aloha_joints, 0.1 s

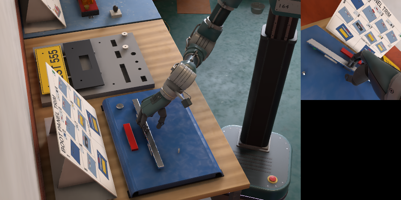R joints 9 22 4 99 -9 -87 54, 507 -389 70, 3 -1 -100, 51 -86 2, 27, tips 15 24 124, 23 66 123, 6 66 123, -10 41 65, -22 39 60. Torso joints 760. Base. Camera 1623 -111 1271, -71 -18 -68, -26 97 1
[0.158, 0.389, 0.077, 1.736, -0.153, -1.520, 0.945, 0.28, 0.015, 0.024, 0.124, 0.023, 0.066, 0.123, 0.006, 0.066, 0.123, -0.010, 0.041, 0.065, -0.022, 0.039, 0.060, 0.760, 0.000, 0.000, 0.000]

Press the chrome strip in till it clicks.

[0.155, 0.392, 0.070, 1.709, -0.130, -1.519, 0.948, 0.34, 0.015, 0.024, 0.124, 0.024, 0.071, 0.127, 0.007, 0.071, 0.126, -0.010, 0.041, 0.066, -0.022, 0.039, 0.059, 0.759, 0.000, 0.000, 0.000]
